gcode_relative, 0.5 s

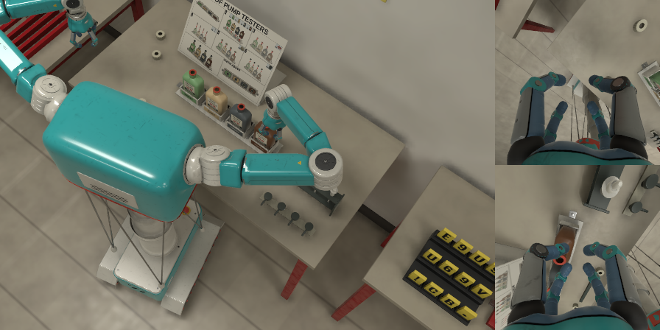R 327 -360 202, 1 1 -100, -73 69 -1, 33, tips 0 -25 123, 21 0 122, 0 21 123, -21 0 122. L 350 362 279, -1 1 -100, 97 -24 -1, 50, tips 0 31 123, 32 0 123, 0 -32 123, -31 0 123. Base. Camera -539 -561 1796, 40 13 -91, 40 -92 4

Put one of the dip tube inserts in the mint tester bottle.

T1 G91 G1 X-34.6 Y-70.0 Z1.8 A0.1 B-0.1 C-12.4 S33.9
T1 M100 (thumb) 0.0 -1.8 1.2
T1 M100 (index) 7.2 0.0 2.3
T1 M100 (middle) 0.0 7.1 2.2
T1 M100 (ring) -7.2 0.0 2.2
T2 G91 G1 X-0.3 Y-0.1 Z0.1 A0.0 B0.0 C0.0 S49.7
